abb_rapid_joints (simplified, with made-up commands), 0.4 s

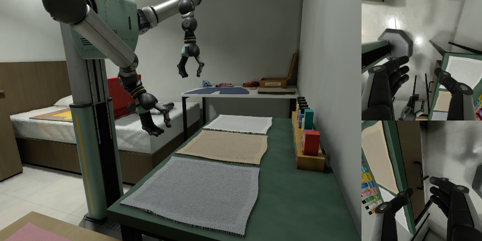R joints 81 46 -129 131 -37 -67 -29, 422 -192 879, 58 0 -81, -81 -1 -58, 35, tips 0 -27 145, 23 25 147, 0 25 146, -23 25 147. L joints 120 39 -120 131 -67 10 -1, 404 173 1054, 0 0 -100, 100 1 0, 54, tips 0 37 145, 23 -35 146, 0 -35 147, -23 -35 146. Torso joints 823. Base. Camera 839 -923 1121, -41 88 -25, 91 41 -5
T_ROB_R: MoveAbsJ [81.1,45.6,-129.4,131.2,-36.6,-67.5,-29.0], v10, fine, tool0;
T_ROB_R: g_MoveTo 34.6;
T_ROB_R: Set_thumb [0.0,-27.1,144.9];
T_ROB_R: Set_index [23.0,24.9,146.6];
T_ROB_R: Set_middle [0.0,25.2,146.4];
T_ROB_R: Set_ring [-23.0,24.9,146.6];
T_ROB_L: MoveAbsJ [119.9,38.5,-120.5,131.3,-66.6,9.9,-0.7], v10, fine, tool0;
T_ROB_L: g_MoveTo 54.0;
T_ROB_L: Set_thumb [0.0,36.7,145.0];
T_ROB_L: Set_index [23.0,-35.1,146.5];
T_ROB_L: Set_middle [0.0,-35.0,146.5];
T_ROB_L: Set_ring [-23.0,-35.3,146.4];
Set_torso [822.6];
Set_base [0.0,0.0,0.0];

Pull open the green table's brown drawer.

T_ROB_R: MoveAbsJ [83.7,40.2,-145.9,127.9,1.3,-71.4,-52.6], v200, fine, tool0;
T_ROB_R: g_MoveTo 34.2;
T_ROB_R: Set_thumb [0.0,-26.8,145.6];
T_ROB_R: Set_index [23.0,24.6,146.7];
T_ROB_R: Set_middle [0.0,25.9,146.5];
T_ROB_R: Set_ring [-23.0,24.6,146.7];
T_ROB_L: MoveAbsJ [119.9,38.4,-120.4,131.3,-66.6,10.0,-0.6], v10, fine, tool0;
T_ROB_L: g_MoveTo 54.6;
T_ROB_L: Set_thumb [0.0,37.0,145.0];
T_ROB_L: Set_index [23.0,-35.2,146.5];
T_ROB_L: Set_middle [0.0,-34.9,146.6];
T_ROB_L: Set_ring [-23.0,-34.9,146.4];
Set_base [-0.1,0.0,0.0];
